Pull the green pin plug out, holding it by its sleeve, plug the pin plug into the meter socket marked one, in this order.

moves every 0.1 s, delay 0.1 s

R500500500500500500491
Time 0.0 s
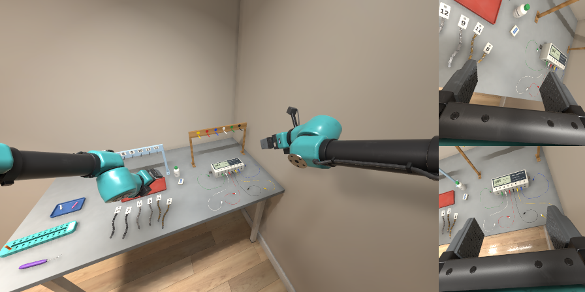C532 R554578377471559575595505532094 L426618362502569572574450546094

R496505503499500500500
R491513508497499499484
R485524515495498497500
R479531520494498497491
R475537523493498497500
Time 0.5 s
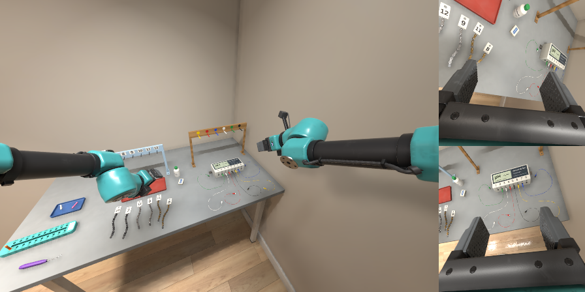C532 R547587383472565570594504534068 L426618362502569572574450546094

R475538524493498497491
R475538524494498497500
R476537523495498497491
R476538524495498497500
R476537523495499497491
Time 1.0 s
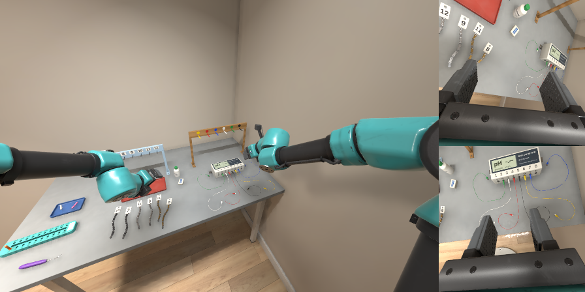C532 R534608396474575561593503537050 L426618362502569572574450546094

R476538523496499498500
R477538523496499498491
R478538524496499498500
R476539524497499498491
R479538523498500498500
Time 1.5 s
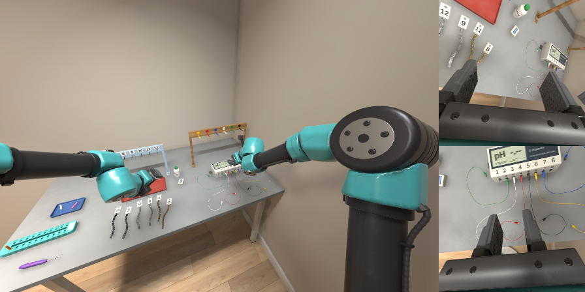C532 R520630409476580554592502538023 L426618362502569572574450546094

R480539523498500498492
R480540524
R481539524499500499500
R484539522
R487535519499501499500
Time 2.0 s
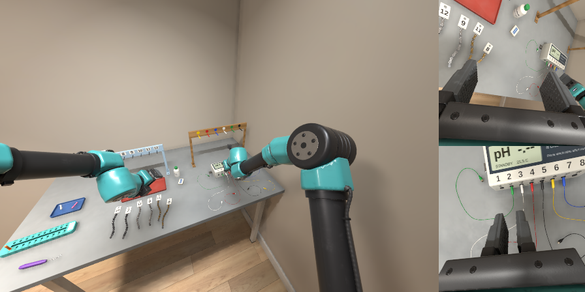C532 R510652422478583552592500538015 L426618362502569572574450546094

R491529516
R494518510
R499510506
R499503502
hold
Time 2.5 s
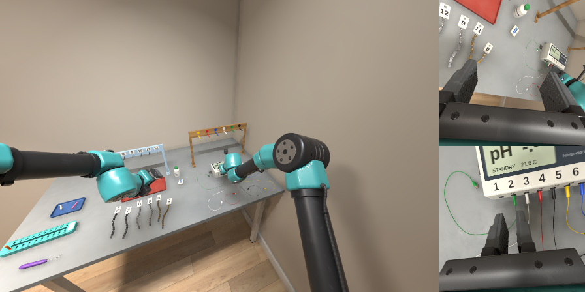C532 R507662427479583551593500537015 L426618362502569572574450546094

hold
R500501500
R500507503
R500515507
R499522510
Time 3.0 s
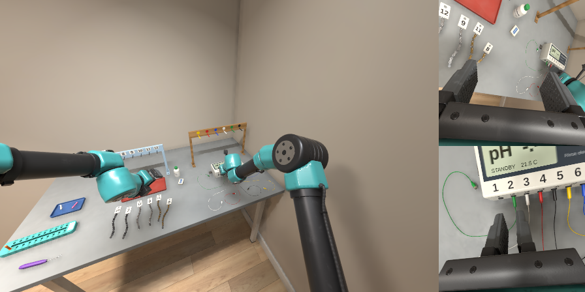C532 R507665428479583551593500538015 L426618362502569572574450546094

R498525510
R498525509
R498522507
R499515505
R499510503
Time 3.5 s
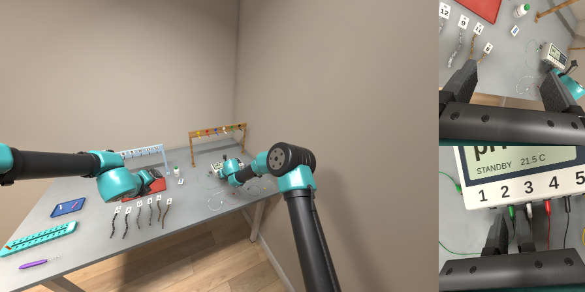C532 R506676432479583551593500538015 L426618362502569572574450546094

R499504502
R500502501
hold
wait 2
R499500500500500500485
hold
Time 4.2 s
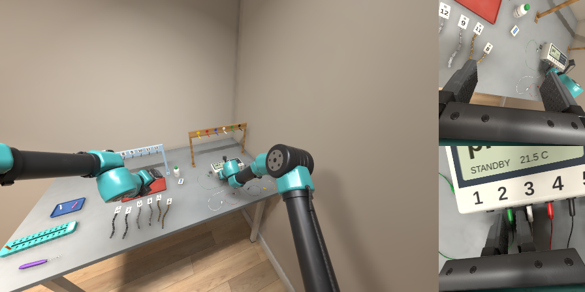C532 R506678433479583551593500537015 L426618362502569572574450546094

R500500500
hold
hold
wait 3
R500500498
R501500496
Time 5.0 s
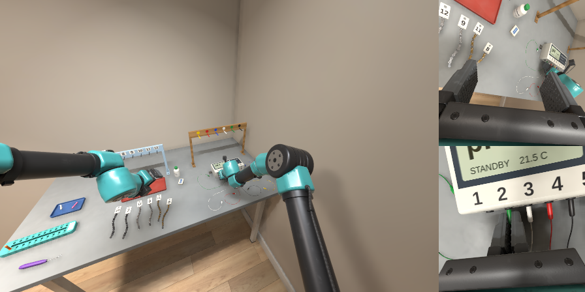C532 R506678433480583552593500537004 L426618362502569572574450546094

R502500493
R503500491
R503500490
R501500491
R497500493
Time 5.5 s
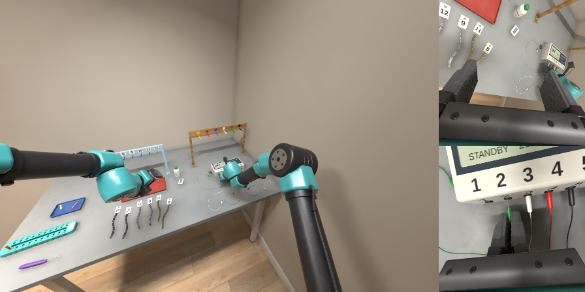C532 R507678429479583552593500537004 L426618362502569572574450546094

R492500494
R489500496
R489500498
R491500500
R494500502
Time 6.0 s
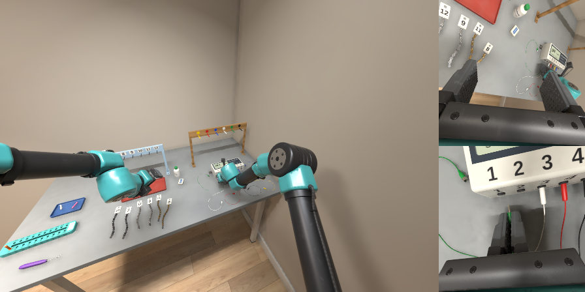C532 R502678427479583551593500537004 L426618362502569572574450546094

hold
hold
R500500500
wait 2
R499499503
R498498506
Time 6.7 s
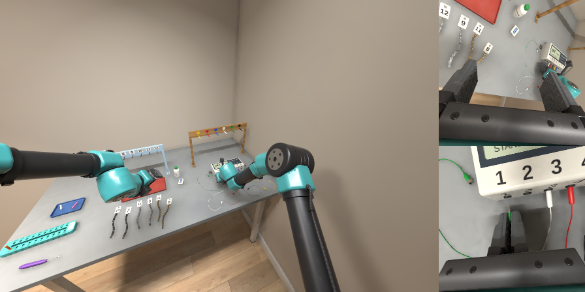C532 R501678428479583551593500537004 L426618362502569572574450546094

hold
R499499502
hold
R500500500
hold
R499500502
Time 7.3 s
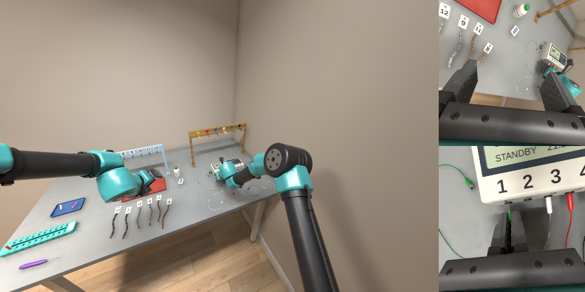C532 R501678429479583551593500537004 L426618362502569572574450546094

R498500505
R498500505
R498500505
R498500506
R497500507
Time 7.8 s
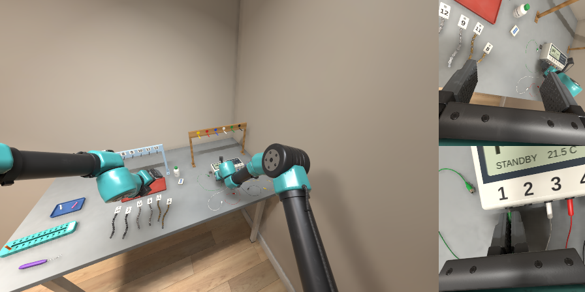C532 R500678431479583551593500538004 L426618362502569572574450546094

hold
R500500500500500500500
hold
hold
hold
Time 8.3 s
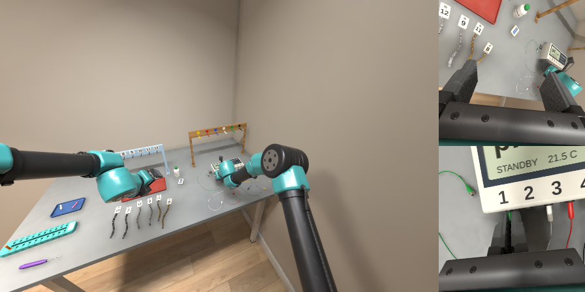C532 R500678431480583551593500537004 L426618362502569572574450546094

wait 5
R500500499500500500511
hold
hold
hold
hold
R501501499
hold
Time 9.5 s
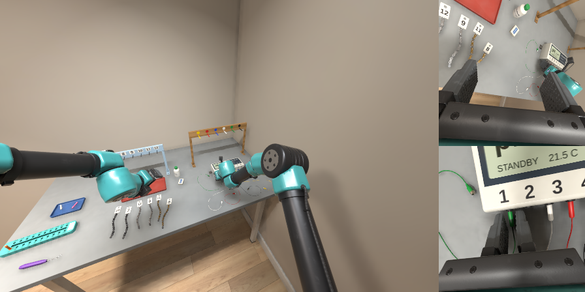C532 R500678431480583551593500537015 L426618362502569572574450546094

R501501499
hold
hold
hold
R500500500500500500485
hold
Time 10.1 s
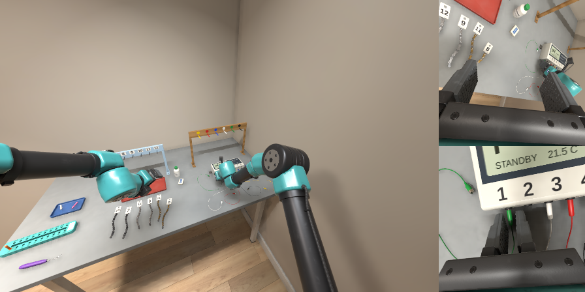C532 R500678431480583551593500537015 L426618362502569572574450546094

hold
hold
hold
hold
R499500501
R499500503
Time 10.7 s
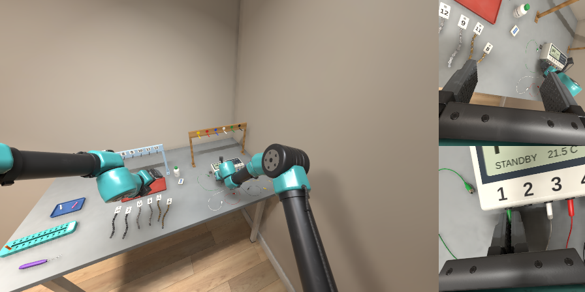C532 R500678431480583551593500537004 L426618362502569572574450546094

R498500504
R499500503
hold
hold
R500500501
R500500500
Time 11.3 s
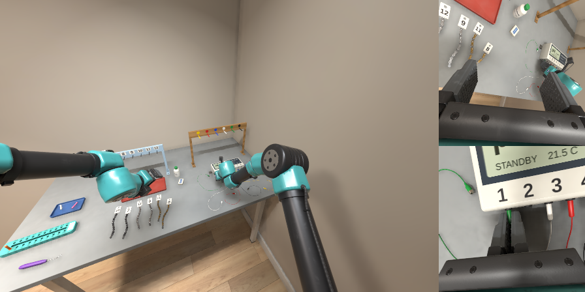C532 R500678431480584551593500537004 L426618362502569572574450546094

hold
hold
R500500499
hold
hold
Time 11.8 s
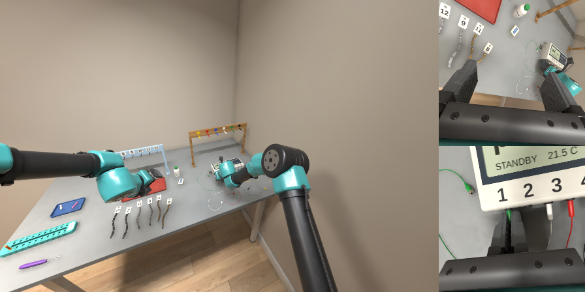C532 R500678431480583551593500537004 L426618362502569572574450546094

R500500499500500500511
hold
hold
hold
R501499499
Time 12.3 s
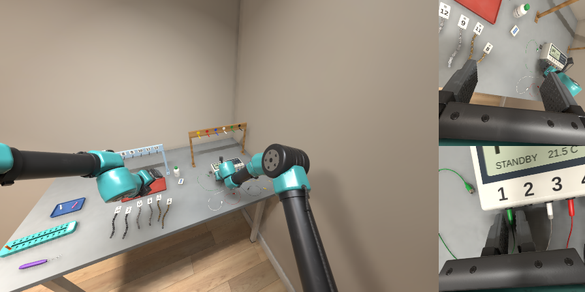C532 R500678431480583551593500537015 L426618362502569572574450546094

R501494498
R501489497
R501482495
R503476493500500500540
R504468490500500500540
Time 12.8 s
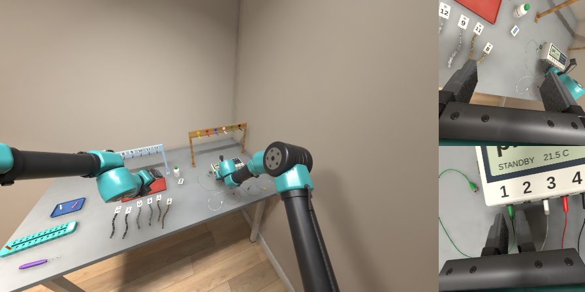C532 R501672429480583551593500537015 L426618362502569572574450546094

R505464487500500500540
R506461485500500500540
R506465485500500500540
R504473488500500500540
R504483492500500500539
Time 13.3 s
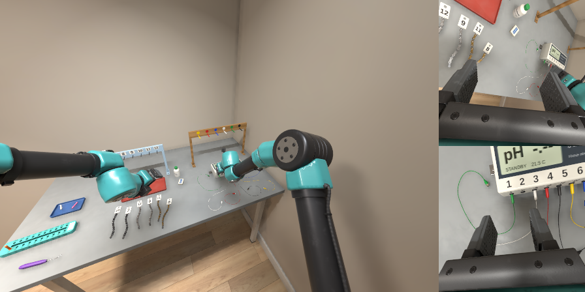C532 R504652422479583552593500537059 L426618362502569572574450546094

R501492496
hold
hold
hold
hold
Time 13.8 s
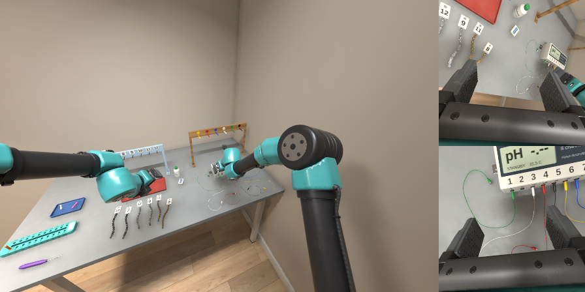C532 R504649420479583552593500537094 L426618362502569572574450546094

R500500500
hold
hold
hold
hold
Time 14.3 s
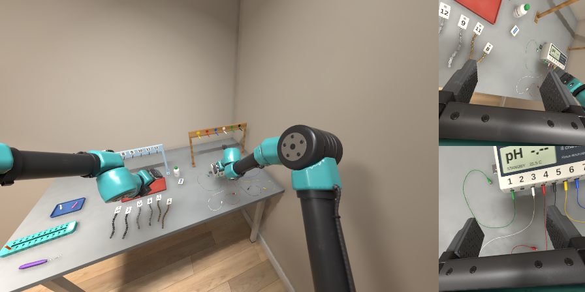C532 R504649420479583552593500537094 L426618362502569572574450546094

hold
hold
hold
hold
hold
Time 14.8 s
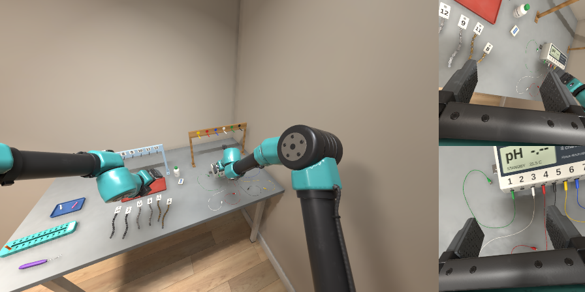C532 R504649420479583552593500537094 L426618362502569572574450546094

done
